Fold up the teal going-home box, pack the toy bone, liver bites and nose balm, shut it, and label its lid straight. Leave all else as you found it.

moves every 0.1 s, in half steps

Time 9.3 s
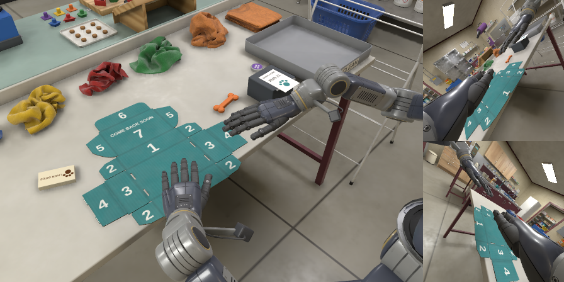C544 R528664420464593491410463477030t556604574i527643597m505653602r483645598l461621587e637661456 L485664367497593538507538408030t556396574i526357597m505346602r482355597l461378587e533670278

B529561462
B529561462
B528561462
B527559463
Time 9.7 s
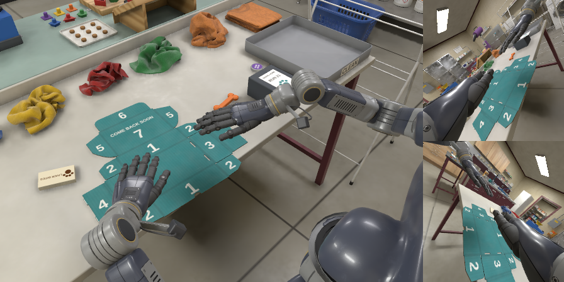C544 R510664419463593495408463488030t556604574i527643597m505653602r483645598l461622587e623661442 L461664371502593538496538407030t556396574i526357597m505346602r482355597l461378587e499670277

R504498499 B525556465
B524552468
B522547471
B519542474
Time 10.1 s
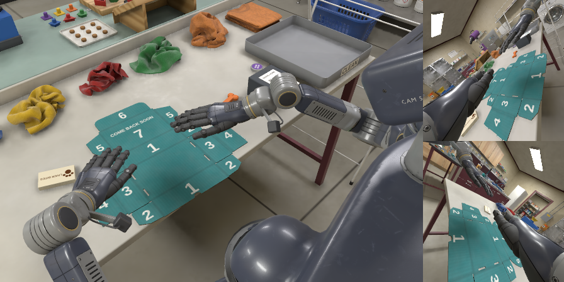C544 R496664419463593499407463497030t556604574i527643597m505653602r483645598l461622587e610661431 L442664376505593537487538408030t556396574i526357597m505346602r482355597l461378587e469670280

B516536477
B513529482
B509521487
B506514491
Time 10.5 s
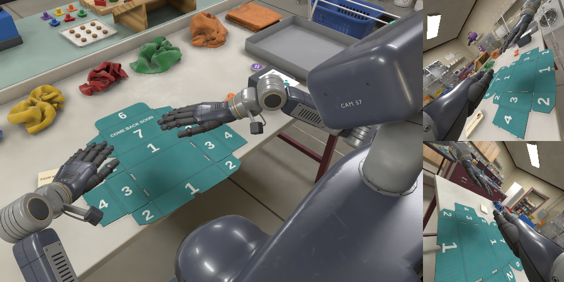C544 R488664420463593501407463502030t556604574i527643597m505653602r483645598l461622587e602661425 L432664380507593537482538409030t556396574i526357597m505346602r482355597l461378587e453670283

hold
hold
hold
hold
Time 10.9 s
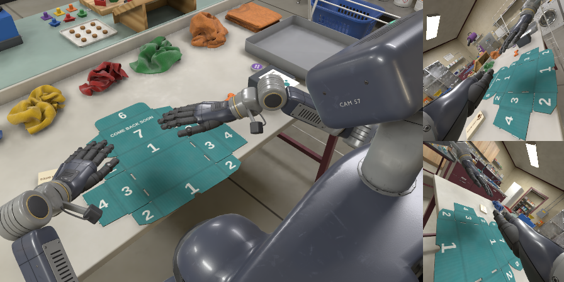C544 R489664421463593501407463502030t556604574i527643597m505653602r483645598l460622587e601661425 L433663381507593537482538409030t556396574i526357597m505346602r482355597l461378587e451670283

hold
hold
E491511
E478528
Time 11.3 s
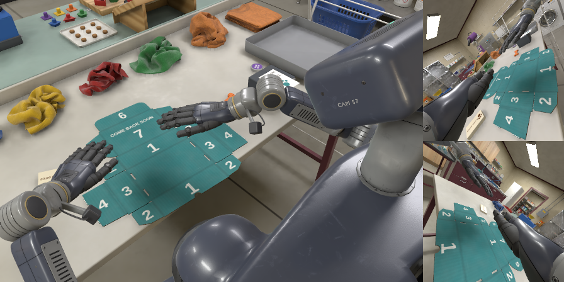C544 R488664420463593501407463502030t556604574i527643597m505653602r483645598l460622587e601661425 L432664381507593537482538409030t556396574i526357597m505346602r482355597l461378587e451670283

E468540
E472534
hold
hold
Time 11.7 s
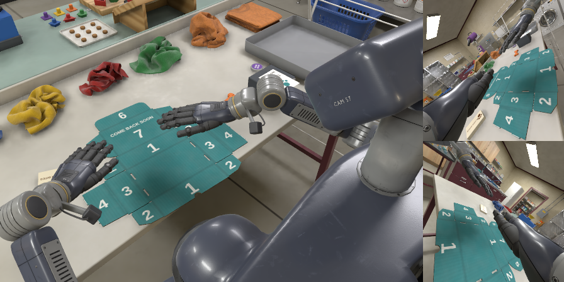C544 R488664420463593501407463502030t556604574i527643597m505653602r483645598l460622587e601661425 L432664381507593537482538409030t556396574i526357597m505346602r482355597l460378587e451670283

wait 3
Rl500501498
hold
R503506499l499502497e500506500 L503504499e499506502
R503520499l499502497e500522500 L503520499e499520502
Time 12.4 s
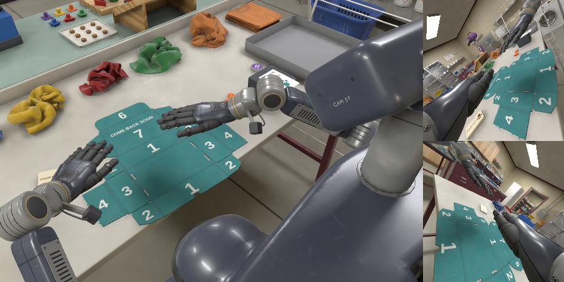C544 R488664421463593501407463502030t556604574i527643597m505653602r483645598l461621587e601662424 L432664381507593537482538409030t556396574i526357597m505346602r482355597l460378586e451671283

R503534499e500536500 L503536499e499536502
R501542498e500542500 L501542498e500542500
R501542498e498542499 L501540498l500499498e499540502
R501532498e499536502 L501532498e496534502
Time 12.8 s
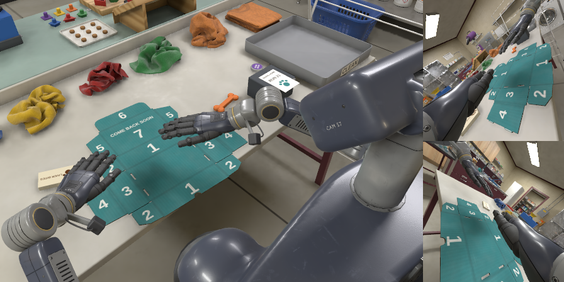C544 R488674420463593501407463502030t556604574i527643597m505653602r483645598l460621587e601671424 L432673381507593537482538409030t556396574i526357597m505346602r482355597l460378587e452679283

R503516499e498520503 L503516499e496520502
Ll499498497
hold
hold
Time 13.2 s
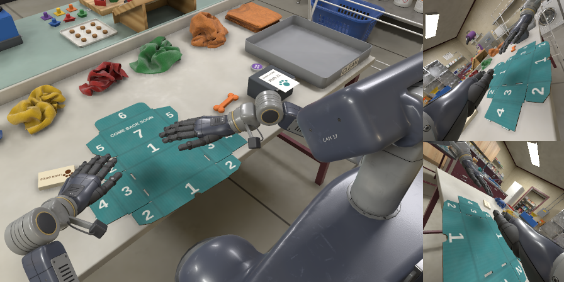C544 R489676420463593501407463502030t556604574i527643597m505653602r483645598l460621587e601673425 L433675381507593537482538409030t556396574i526357597m505346602r482355597l460379588e451682283

hold
R503540499 L503538499
R506580499 L503578499
R507594497e522550452 L504590498
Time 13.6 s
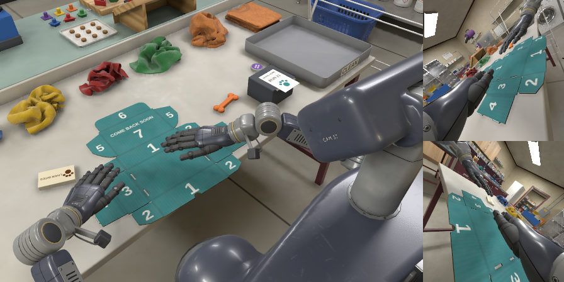C544 R489687420463593501407463502030t556604574i527643597m505653602r483645598l460621587e603679420 L433687381507593537482538409030t556396574i526357597m505346602r482355597l460379588e456687283

R507590497500502500500e520542456 L504588498500502500500
R504572498e514532464 L503574499
R503552499e508522477 L503554499
R503528499 L503530499
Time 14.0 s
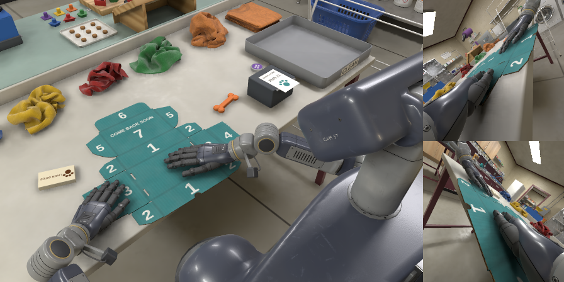C544 R489701420462592501408462503031t556604574i527644596m505655600r483646597l460622587e607686412 L433701381508592537481538409030t556396574i526356596m505346601r482354597l460379587e465693284

R504514498 L502512497
R511510491499498497500l500501498 L512506489497498501500r500499499l500499498
R521508483499496497500i500498502m500497503 L526504476497496501500m500502503l500499498
R532506471499494497500i501498503m500496504l500501498 L541504457497494501500i501502503m500503504l500499498e557522483
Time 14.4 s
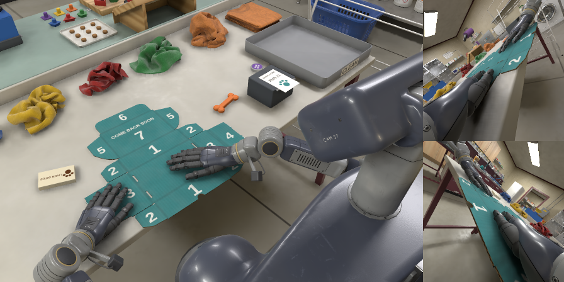C544 R492702418461592501408461501032t556604574i526645595m504655599r482647596l460622586e609688409 L437702377506592538483539409032t556396574i526355595m504344599r482353595l460378587e471696283

R541506460498492496500m500496505r500498503l500501498 L552504448497494501500m500503504r501501501l500499498e579530490
R545506458499490494500i501497504m500497504r500497503 L557504444496494499500i501503504m500502502r500501500l500499497e599538521
R544506460499490494500i501497503l500501497 L553502446496494499500i501502502l500499497e608540555
R535506466i501496504m501495505r501497503l500501497 L543502457496494499500m501502502r500501501l500499496e591530566
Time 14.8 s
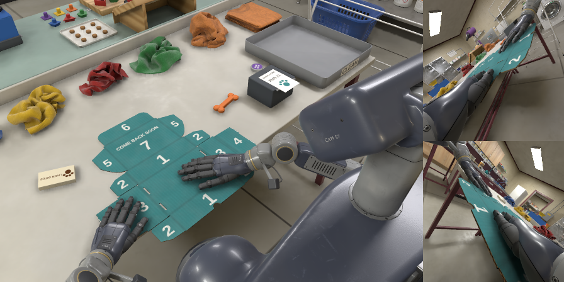C544 R501702410460592499408460496031t556604574i526645595m503655600r482646596l460622586e617690403 L448702366504592539488539409031t556396574i527355595m504345600r482354595l461378587e493704288

R527506475499494494500m501495506r501497503l500501496 L531500468m501504505r500501502e558516553
R516506484 L518480481494498498500i501503503m501505505l499499497e509502516
Ri501497504l500501497 L501464496497502498500i500504504m501505505l500500501e458492477
Rm502495506r501497503l500500501 L459472518498512499500i500501501m500501501l500499501e394478446
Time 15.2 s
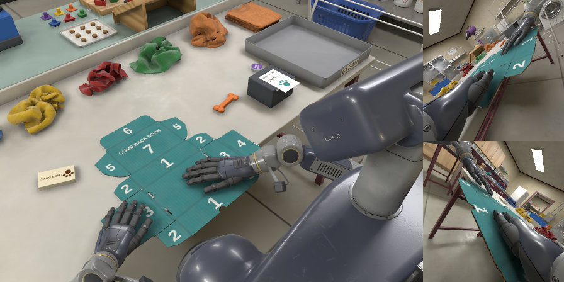C544 R503701407460592498408460495031t556604574i527644596m503655601r482645596l460623583e619690400 L449697364505593537488538408027t556396574i527358598m505350605r482355597l460377584e497706293

Rr501497504l500501501 L420490538498522499500i499499499m500498498l500501502e351456446
Rl500499502 L400500546500526500500m499497497e346440471
Rm502494506r501496504 L397500549502526501500
Rr501497503 L399500550502526501500
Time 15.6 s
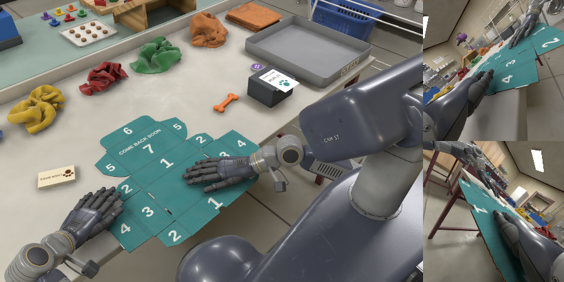C544 R503701407460592498409460495030t556604574i527644597m504654602r482644598l460623585e620690400 L428697374512593535470537412029t556396574i527357597m504347602r482355597l460377585e464694287

Rm502495505 L400500549502526501500
Rr501497504 L408500544502524501500
L416500540502522501500
Ri501498502m503495506r501497503 L439500529502516501500
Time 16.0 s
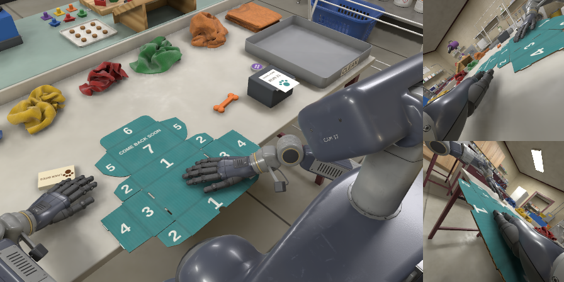C544 R503701407460592498409460495030t556604574i527644597m504654601r482645598l460623585e620690400 L408697384519593533454538420029t556396574i526357597m504347602r482355597l460377585e443677300

L475500512
L496500499
Ri501497503
Rm502495505r501497504
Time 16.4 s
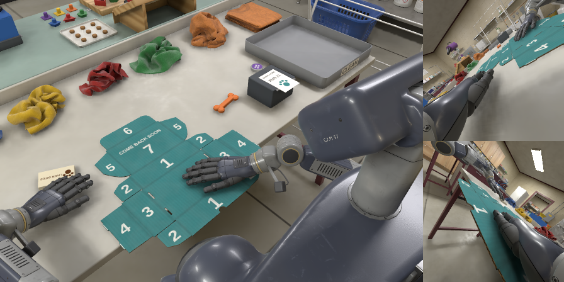C544 R503701407460592498409460495030t556604574i527643597m504654602r483644597l460623585e620690400 L407697384519593533453538420029t556396574i526357597m504347602r482355597l460377585e440673303

hold
hold
Rm502495505r501497503
L504498498
hold
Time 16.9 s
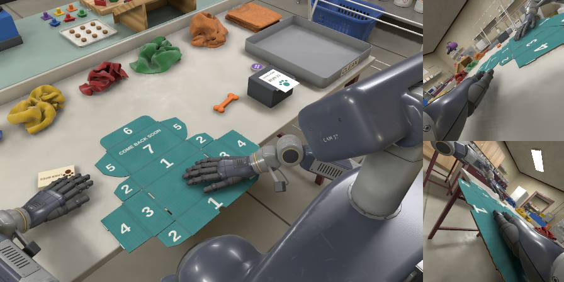C544 R503701407460592498409460495030t556604574i527643597m504653602r483644598l460623585e620690400 L407697384519593533453538420029t556396574i526357597m504347602r482355597l460377585e441674303

hold
Rr500498503
R504510498502498497500i500498502m502495506
R498514503518498509500
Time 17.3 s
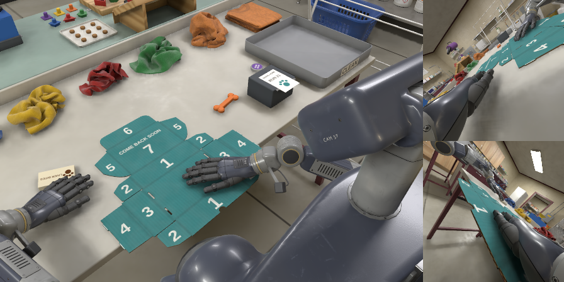C544 R503702408458591500410458494030t556604574i527643596m504653602r483645598l460623585e620691399 L407697384519593533453538420029t556396574i526357597m504347602r482355597l460377585e441674303

R492516509532498524500r500499502
R488516514539498531500t499500500i500498503m502495505r500499502
R487518516539498531500t499500501i500498503r500501498e531484497 L506498506500502500500
R492516512527500518500i500498502m502497503r500502497e520480513 L528500533500508500500e499496516
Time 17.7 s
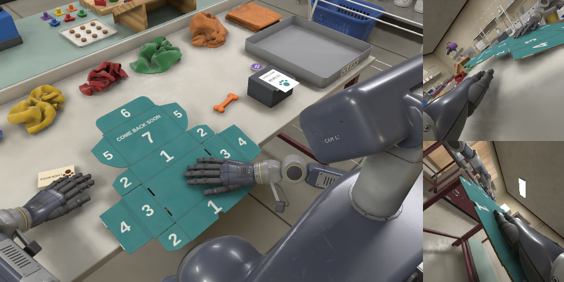C544 R499702411437574522422440481028t555604573i527643597m505652604r483643600l460623585e626691393 L408697386519593532452538421029t556396574i526357597m504347602r482355597l460377585e441673303

Rm502498502r500502497e504492508 L554504563500512500500e502500530
Ri501498502 L564504574500514500500e504502541
Rt500499502m502498502 L565502575500516500500e502500547
L569500577500518500500e503496553
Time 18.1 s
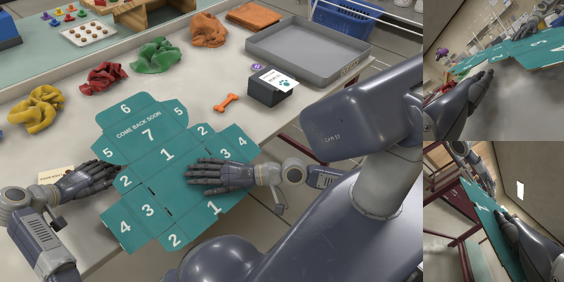C544 R499703411436573523423439480029t555605573i527644596m505653602r483645597l460623585e627689394 L422698402523593529443537427029t556396574i526357597m504347602r482355597l460377585e441673311

L570502578500518500500e507494558
Rt501499502 L570502578500518500500e509488559
R502510501500500493500 L566502573502516501500
R507506493484498477500t500499502m501498502 L540500544502510501500
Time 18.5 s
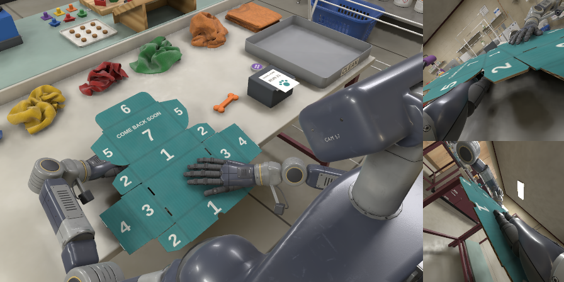C544 R499703411438575521422440481029t555604574i527644597m505653602r483645597l460623585e627689394 L437698418526593526434537435029t556396574i526357597m504347602r482355597l460377585e443671325

R516500487466498461500t501498502 L514496514
R517498485462500456500t502498502 L511482505499498502500
R514502486466500461500t501500500 L522466507495500504500
R511508491480500472500t500501499r500498503 L531460504495506504500
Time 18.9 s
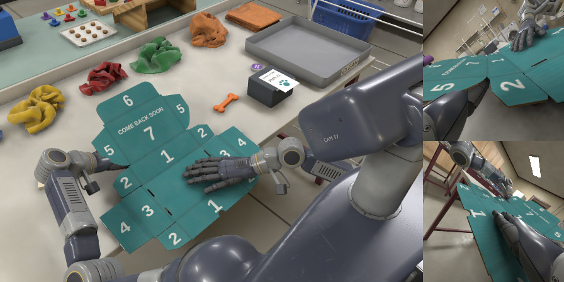C544 R503701407457590499410457494032t557603576i527644596m505656599r483648594l460624583e620692397 L441694420525594524433535435029t556396574i526357597m504347602r482355597l460377585e443670327

R505512496492500483500 L537460496498510503500
R504514498t501500499r499496505l500499502 L538462482497514505500t502500500
Rr499495506 L541466472494514508500t503500499
Rt499500500m500494507r499494507l500497503 L542476466492510512500t504500498e491496482
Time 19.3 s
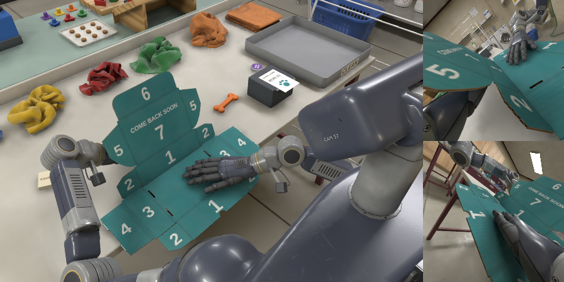C544 R503701407458591499409458494032t557603574i527644597m505656599r483648594l460625583e620692398 L449687416522596519426529440028t551395576i526357597m504347602r482355597l460377585e442669326

Rr499494507l499499502 L541488460491508511500t505500498e493502474
Rm499494508 L534498460493504507500t507501497e499512473
Ri499497503m499494508r498495506l500499502 L530506462494502508500t509502498e502516472
Rm499494507r498496504l500499501 L527510467494502508500t509502498
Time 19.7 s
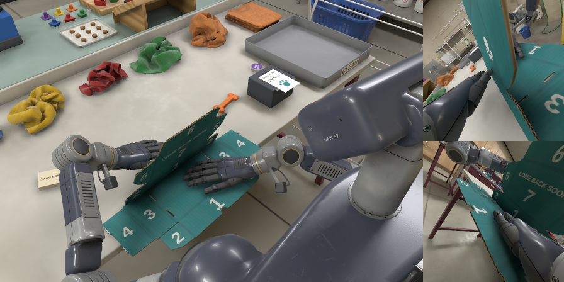C544 R503701407459591498409459494030t555604575i528643597m506654602r483645598l460623585e619691398 L455687408516598513423520440028t552394574i526357597m504347602r482355597l460377585e441671320

Rm499494506l501500500 L523514472496502507500t510503499
Rm499495506l500502498 L517516478t506502499
Ri499498503m499496504l500502497 L511514483499502502500t507502499
Rm498496504 L507508490t507503500
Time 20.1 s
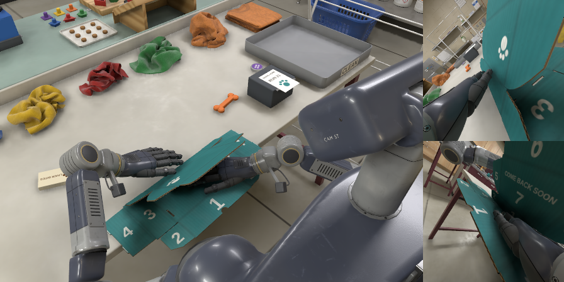C544 R503701407459591498409459494030t555604575i527643597m505654602r482644598l460623585e619691398 L458690404514598511422518440027t552394573i526357597m504347602r482355597l460377585e442674317

Rm498495505r499497503 L501502498t508503500
Ri499498502m498495505 L491490511504502498500
Ri499499502m498494506 L476480522506502494500t510505501
Rl500500501 L459480528507502493500
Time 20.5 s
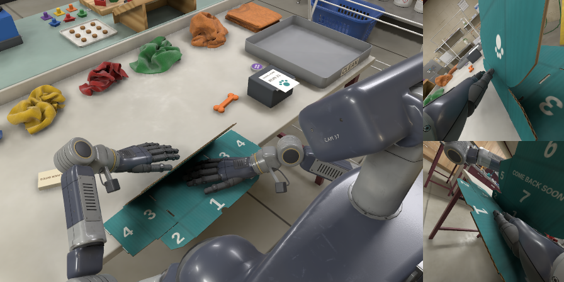C544 R503701407460591498409460494030t555604575i527644597m504654602r482644598l460623584e619691398 L455687408517598513423522440030t558397574i526357597m504347602r482355597l460377585e441672319

Ri499498502 L448488530508500491500
Ri499498502 L447502529509496489500
Rr500497503 L447514525508492491500t503502501
Ri499497502r500498503 L451522520507488493500
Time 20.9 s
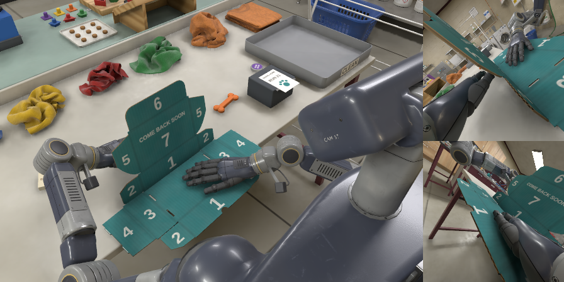C544 R503701407460591498409460494030t555604575i526644597m504654602r482644598l460623585e619691399 L443688414524595520427531439032t562399575i526357597m504347602r482355597l460377585e441669325

L458528515506488494500t496498500e503500499
Ri500497503 L477520506504492498500t493497500
Ri500498502r500498502
Ri500499502 L500500500t496498500
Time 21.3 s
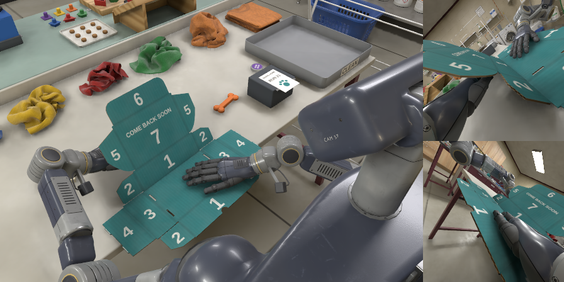C544 R503701407460591498409460494030t555604575i526643596m504654601r482645598l460623585e619691398 L439691416525594523431534436030t556397575i526357597m504347602r482355597l460377585e441669325

Ri500498503
Rr500497503
Ri500497504r500497503 L501498498
Lt501500500
Rm499494507
Ri501498503 L501498498
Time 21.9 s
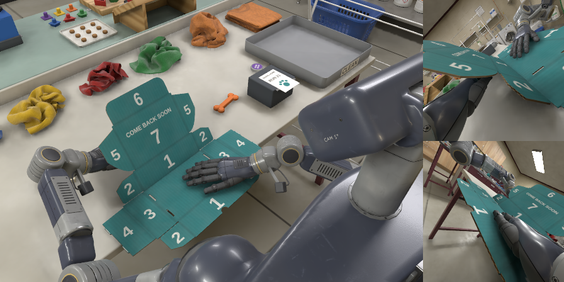C544 R503701407460591498409460494030t555604575i526644597m504654602r482645597l460623585e619691399 L439691416525594523431534436030t557397574i526357597m504347602r482355597l460377585e441669325

Ri501497503
Rm499493507r501498503 L500498500t498499500
Ri500495504m499494506
Ri501497503
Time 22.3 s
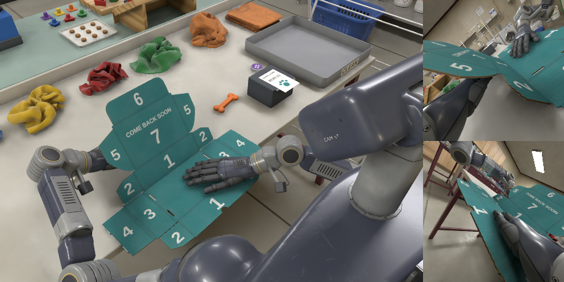C544 R503701407460591498409460494030t555604575i527643597m505654602r482645598l460623585e619691398 L439691416525594523431534436029t556396574i526357597m504347602r482355597l460377585e441668325

R506498499m499494507r500498501 L479496481499496504500t501500500
R507478497i500497503r500497503 L440492453494490513500
R517466485i500498502r500499501 L420482425491486518500
R536468464i500501499m499498502r500501499 L427472408489484517500t499500500e478484432
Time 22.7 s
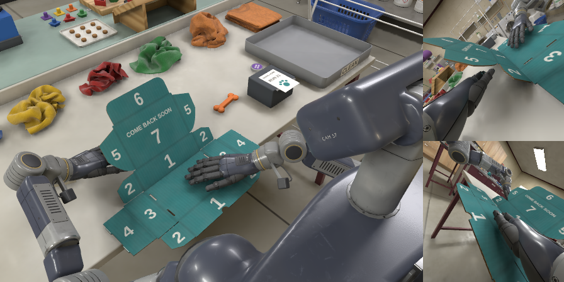C544 R506697405462593498408462494026t555604575i527640600m504648608r483643600l460623585e619690400 L425689404514597520434524429030t557397574i526357597m504347602r482355597l460377585e438667318

R538478465i500503497m500504496r500502498 L444464397488482514500t498499500e482486423
R521490483m501505494 L460458391488482511500
Rm501504495 L480452393487484508500t499500500
L506444398488484507500
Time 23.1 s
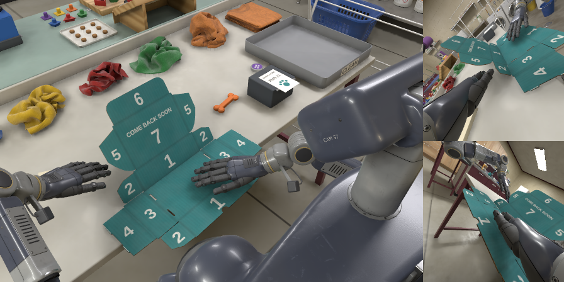C544 R510695401463593498407463494028t555604575i527643597m504650606r482645598l460623585e622690397 L417679380504599512443512419029t555396574i526357597m504347602r482355597l460377585e436665301

Rm500499500 L540438419489484505500e505496436
Rm500499500 L578436451489484502500t500499500
Rm500504495 L602442491489486502500
L610452526490486501500
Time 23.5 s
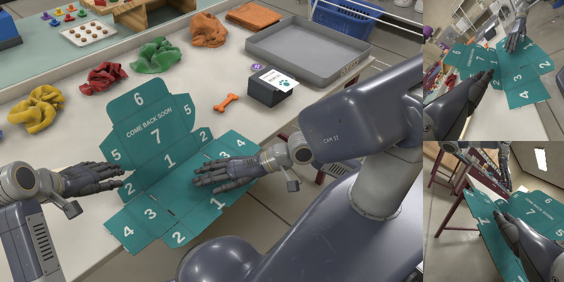C544 R510695401463593498407463494027t555604575i527643597m504648608r482645598l460623585e622690398 L434666372499600505453504412029t556396574i526357597m504347602r482355597l460377585e437665291

L611460546491486499500e483474537
L606462557494488498500t501500500e479462553
L581470545496492499500
Rm500499500 L539486521498496499500
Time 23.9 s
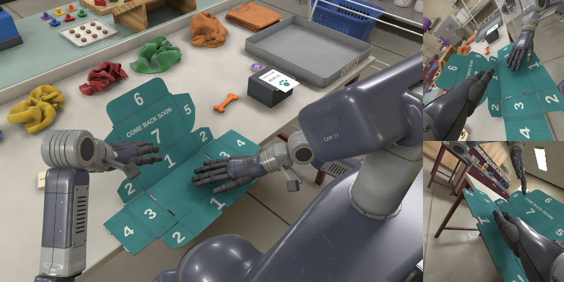C544 R510695402463593498407463494028t555604575i527643597m504650606r482645598l460623585e622690398 L454659382499600500459499409030t557396574i526357597m504347602r482355597l460377585e433658301

Rm500503496 Lt497499500
hold
hold
Lt501500500
hold
